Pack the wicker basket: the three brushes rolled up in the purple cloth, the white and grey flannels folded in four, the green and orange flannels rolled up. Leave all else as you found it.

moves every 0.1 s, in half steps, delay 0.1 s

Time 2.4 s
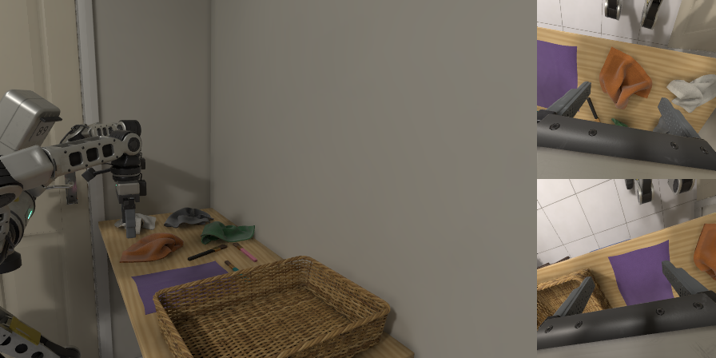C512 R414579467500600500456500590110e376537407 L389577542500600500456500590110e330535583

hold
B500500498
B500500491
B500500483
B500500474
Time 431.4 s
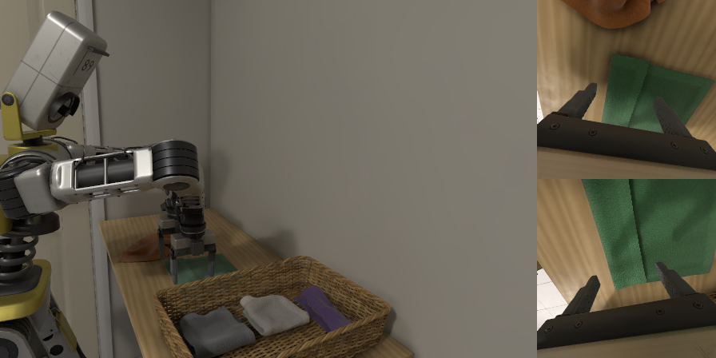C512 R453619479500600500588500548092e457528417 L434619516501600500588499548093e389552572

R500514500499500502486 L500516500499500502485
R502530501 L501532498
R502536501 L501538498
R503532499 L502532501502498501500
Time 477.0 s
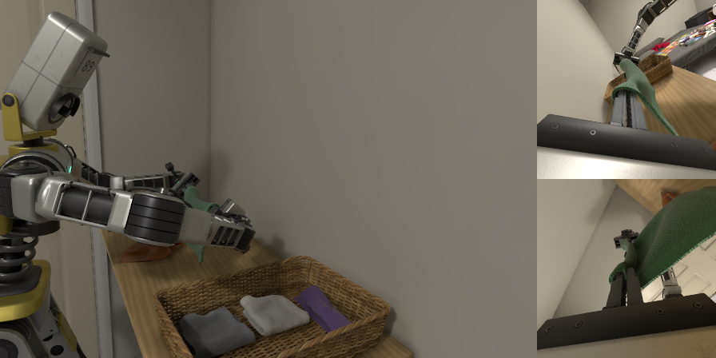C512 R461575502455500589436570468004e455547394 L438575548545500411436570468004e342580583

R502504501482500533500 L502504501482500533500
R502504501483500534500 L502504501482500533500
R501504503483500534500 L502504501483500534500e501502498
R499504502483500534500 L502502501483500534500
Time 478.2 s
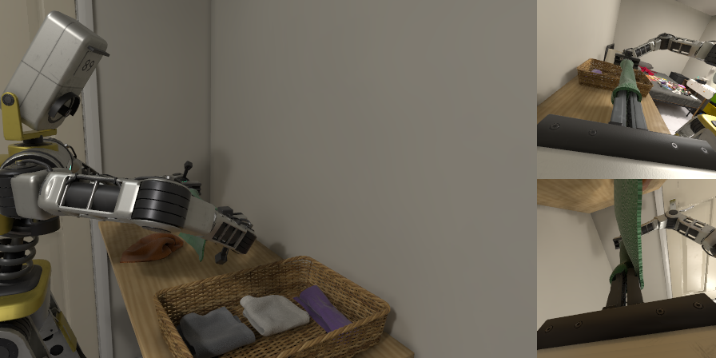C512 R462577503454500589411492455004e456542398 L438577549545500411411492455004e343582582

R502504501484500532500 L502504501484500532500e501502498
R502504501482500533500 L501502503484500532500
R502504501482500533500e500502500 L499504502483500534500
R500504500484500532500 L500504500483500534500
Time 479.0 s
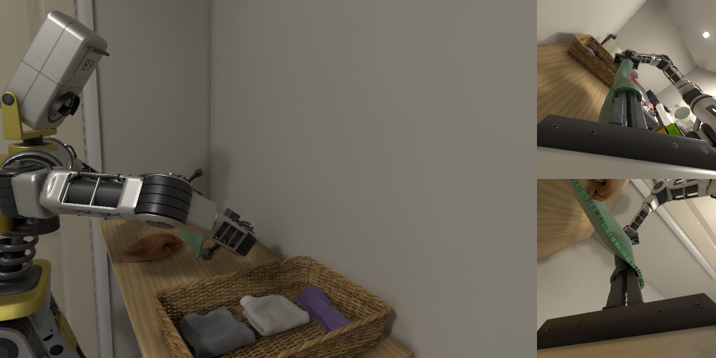C512 R462579503455500589429440464004e457541401 L439579550545500411428441464004e344581582

R500504500484500532500 L500504500484500532500
R500504500483500534500e501502503 L502502501484500532500
R500504500483500534500 L501504503483500534500
R502504501484500532500e500504500 L501504503483500534500
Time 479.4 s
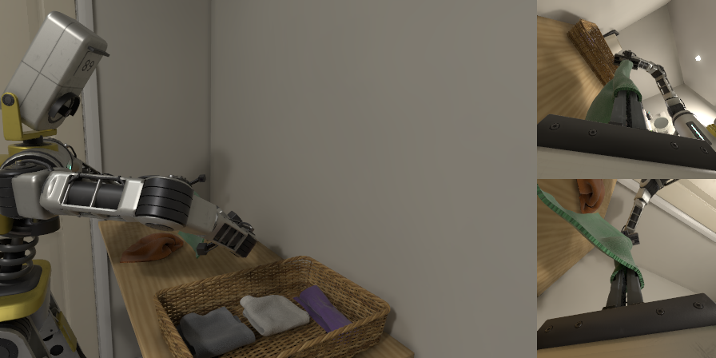C512 R462580503455500589446420473004e457542401 L439580550545500411446421473004e344581583

R501504503484500532500 L500504500484500532500
R502504501482500533500 L500504500484500532500
R502502501484500530500e501504498 L502504501485500531500
R500502500489500519500 L502502501489500519500
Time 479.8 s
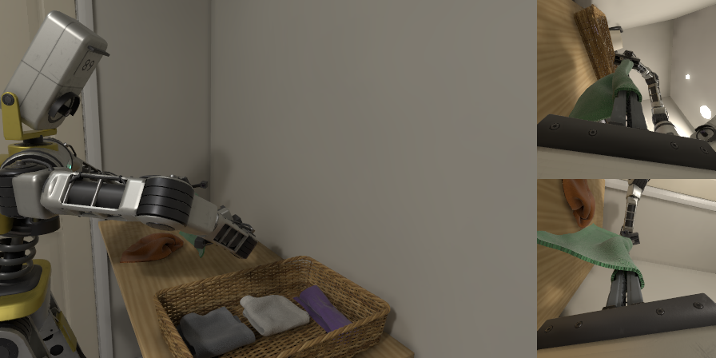C512 R463581503455501589467407484004e457542402 L439581550545500411467407483004e344579584

hold
hold
hold
hold
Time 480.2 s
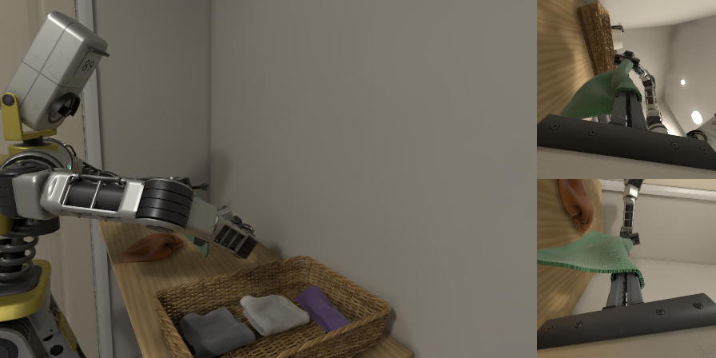C512 R463581503455501589472405487004e457543401 L439581550545500411472405486004e344579584

hold
hold
hold
hold
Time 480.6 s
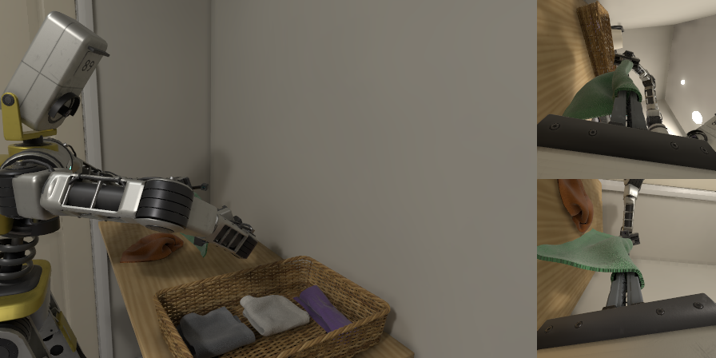C512 R463581503455501589472405487004e457543401 L439581550545500411472405486004e344579584

hold
hold
hold
hold
hold
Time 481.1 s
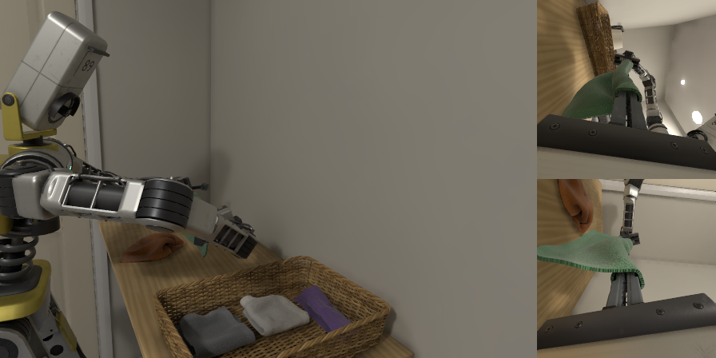C512 R463581503455501589472405487004e457543401 L439581550545500411472405486004e344579584

hold
hold
R520510518494506499500 L520510518504494505500
R540520536488512498500 L540520536510488508500
R549524543485514498500 L550524541513486509500
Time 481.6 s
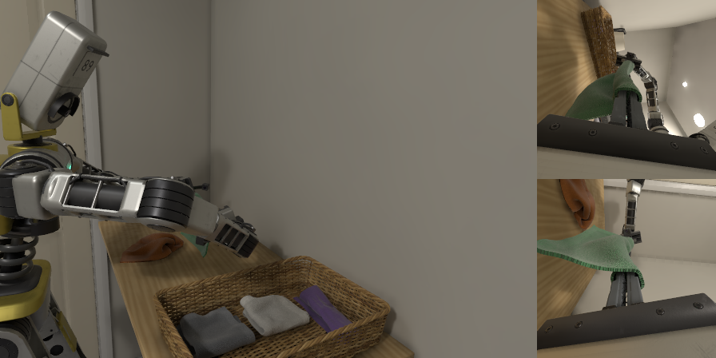C512 R465583506457504590471405490004e457543402 L442583553548503412474405483004e345579584

R549524543485514498500 L550524541513486509500
R548524540485514498500 L548524540513488509500
R548524540483514498500 L548526542513488509500
R550524541483514498500 L548524540513486509500
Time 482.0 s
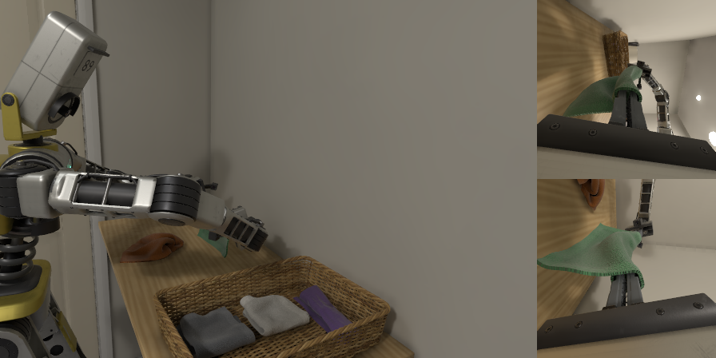C512 R476588515466515593469405504004e459543412 L453588562555514417483406472004e353577583

R548524542485514498500 L548524540514486508500
R548526542485516498500 L548524540514486508500
R543524538484514496500 L543524538511488509500
R518522517489506496500 L517524519510494508500
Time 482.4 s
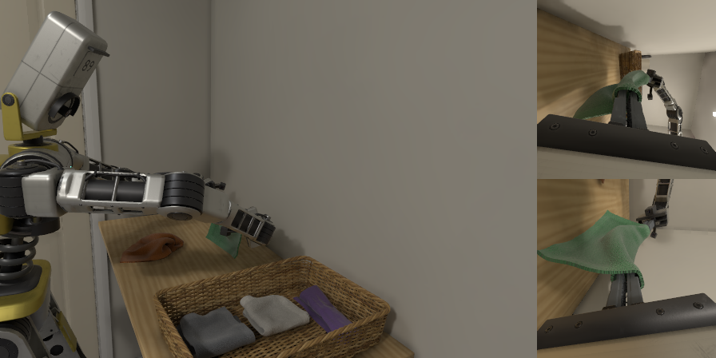C512 R486593524476526594469407518004e459544423 L463593571561525425491408462004e363574581

R492524498492500498500 L491524500509500505500
R477524487492498498500 L476524489507502504500
R475524486492496498500e501502482 L475524488504504505500
R474522486492494498500 L473522487504506505500e477498508
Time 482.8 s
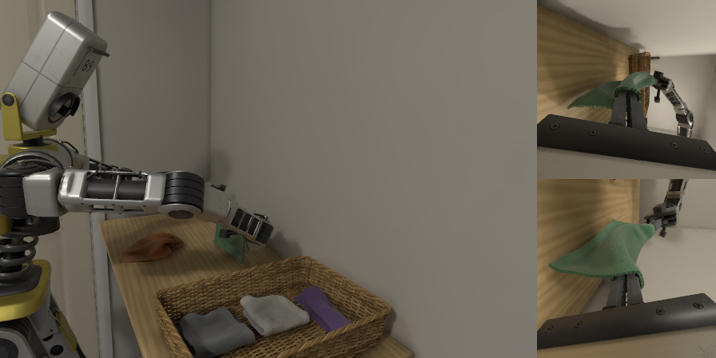C512 R485598524477533592467409524004e459544425 L461598571560532427495410457004e363574581

R471522486492492498500 L470520484506508506500
R469518485490492497500 L469518485507508504500
R469520485490494497500 L469522485507506504500
R469524485490494497500 L469526485506506506500
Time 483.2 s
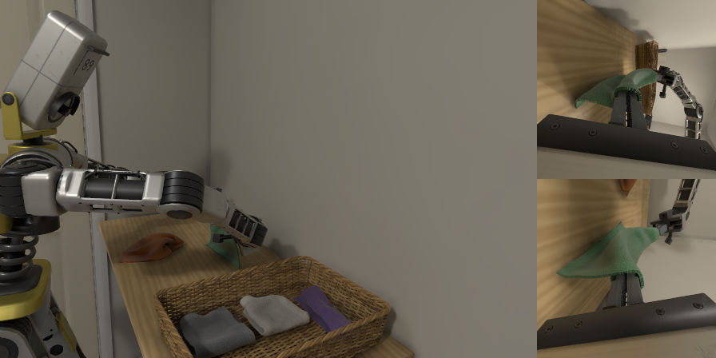C512 R478603521473539588464411528004e459543423 L455603567555537425495412453004e358574583

R469530485489492496500 L469530485508508507500
R472534485489492496500 L471532486508508507500
R471534486489494496500 L471532486509506505500
R471534486486494497500e501502498 L472534485511506506500
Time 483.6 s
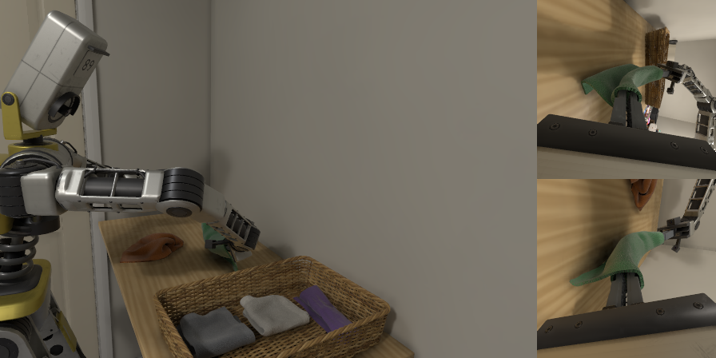C512 R472610518470546584460414533004e459542422 L449610564550543425497414449004e354575584

R473534487487492495500 L473536487512508507500
R474536486487492495500 L475536488511508509500
R474536486487494495500 L473536487511506509500
R479528488487494495500 L476528489511506506500
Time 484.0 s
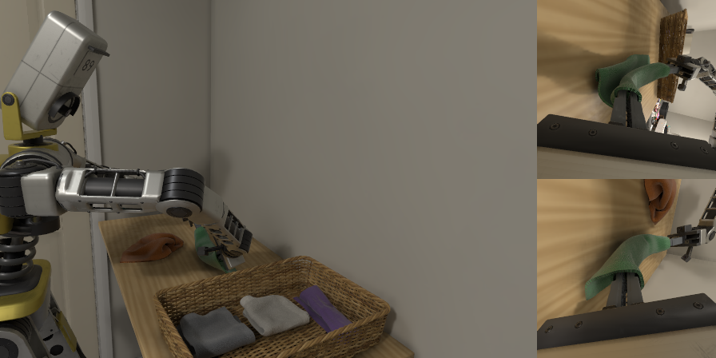C512 R466617515467555577455419539004e459542422 L443617561543551426498418442004e350576585

R482522492489492494500 L482522492509508505500
R486520492491492495500 L484520491509508505500
R486520492493494496500 L486518492509506505500
R489512494 L491512495
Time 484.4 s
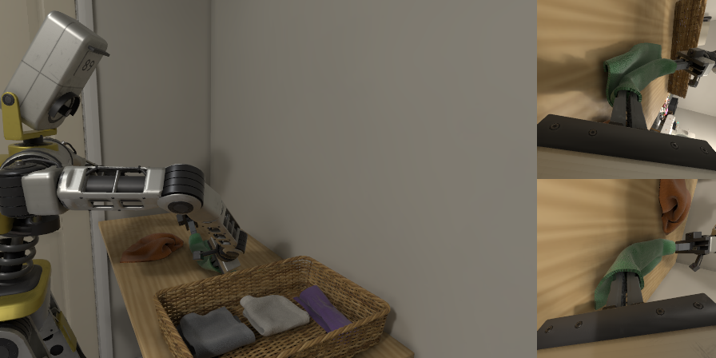C512 R462622513466561571450424542004e459541424 L439622559538558428498422437004e349576585

hold
R500500500
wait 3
R500500500500500500510
R500500500500500500505
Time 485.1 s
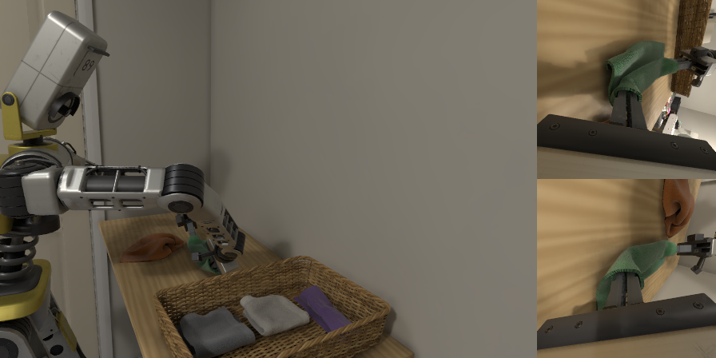C512 R461623513465562570449425542004e459541425 L438623559537559428498423436004e348576585

hold
hold
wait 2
R501498498
R504494493
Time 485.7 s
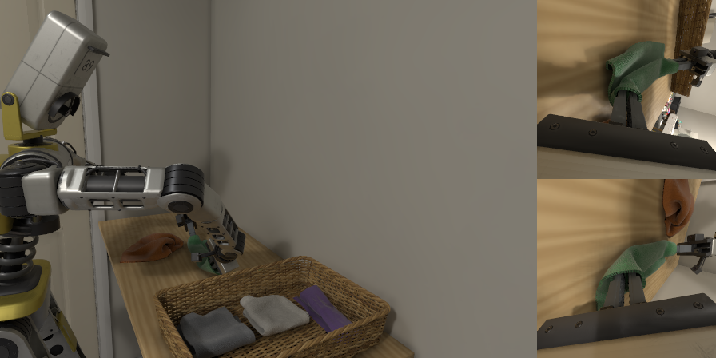C512 R461623513465562570449425542009e459541425 L438623559537559428498423436004e348576585

R507492488
R507492488
R506492485498500499497
R508492482496498498500
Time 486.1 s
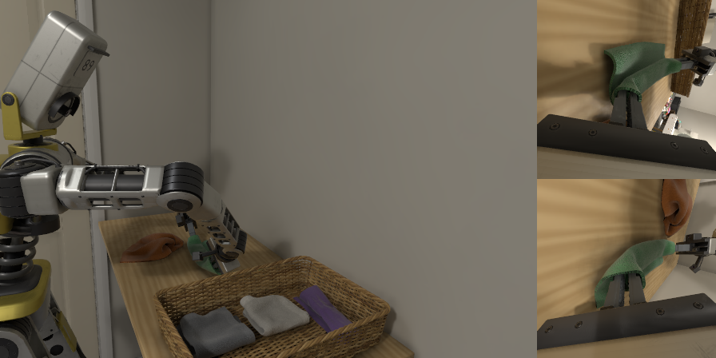C512 R462622510465562570449425542009e459540423 L438623559537559428498423436004e348576585

R511492481496498495500e501492489 L499500502
R511492481496498495503e500490484
R513492477496498495500e500490484
R515492476496498495500e499484490
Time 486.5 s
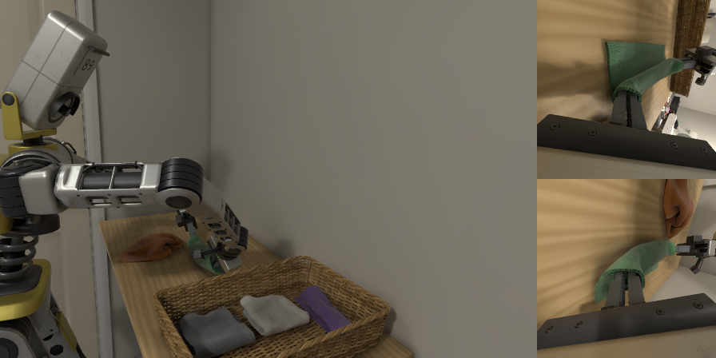C512 R464620507466565568447427543007e459537421 L438623558537558427498423437004e349576585

R511488481493494492524e496472498
R503482490491486484500
R501476498490480476500
R501476498491478475500
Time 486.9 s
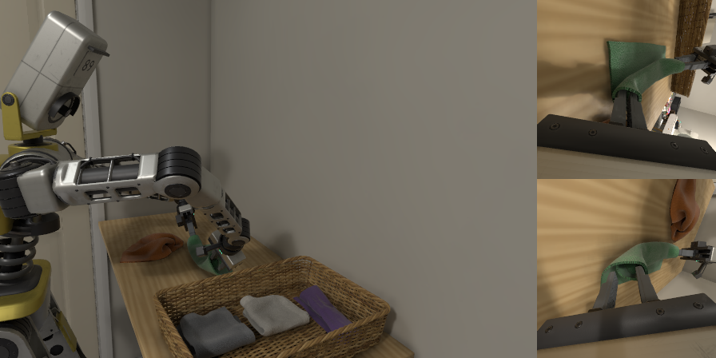C512 R466617503468572562437435543030e458532420 L438623559537559428498423436004e348576585

R502476496491480475500
R502476496490480476500
R497482501488478475532
R493492508490478476500e489474528
